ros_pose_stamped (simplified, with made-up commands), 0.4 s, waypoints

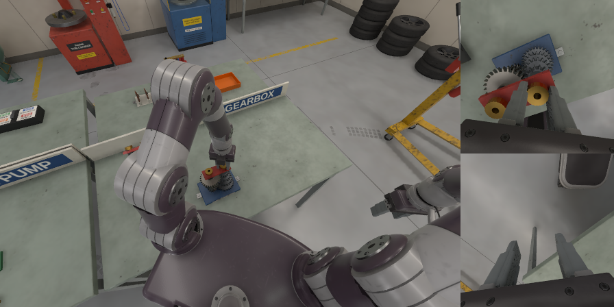R 314 -396 1110, 0 -1 -100, -21 98 -1, 54. L 359 169 1025, 0 0 -100, 19 -98 0, 30. Base. Camera 9 22 1689, 52 17 -83, 31 -95 0
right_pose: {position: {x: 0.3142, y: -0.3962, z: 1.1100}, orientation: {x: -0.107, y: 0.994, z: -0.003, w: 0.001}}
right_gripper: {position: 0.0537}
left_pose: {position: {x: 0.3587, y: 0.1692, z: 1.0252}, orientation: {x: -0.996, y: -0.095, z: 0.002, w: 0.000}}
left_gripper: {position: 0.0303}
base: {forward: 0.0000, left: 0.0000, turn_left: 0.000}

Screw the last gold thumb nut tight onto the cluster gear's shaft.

right_pose: {position: {x: 0.3141, y: -0.3967, z: 1.1098}, orientation: {x: -0.107, y: 0.994, z: -0.004, w: 0.001}}
left_pose: {position: {x: 0.3588, y: 0.1680, z: 1.0256}, orientation: {x: -0.922, y: -0.387, z: 0.002, w: 0.000}}
left_gripper: {position: 0.0413}
